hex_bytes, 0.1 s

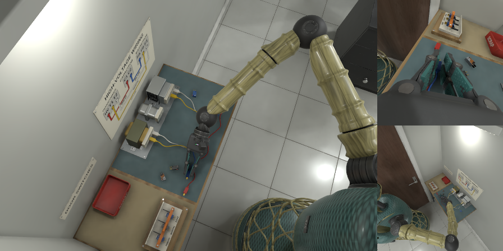R 43 1198 277, -28 49 -82, -95 0 32, 13. Camera 1229, 3 93 37, 100 -3 0

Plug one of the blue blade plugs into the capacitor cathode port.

87680B74A7A07D7830FFF
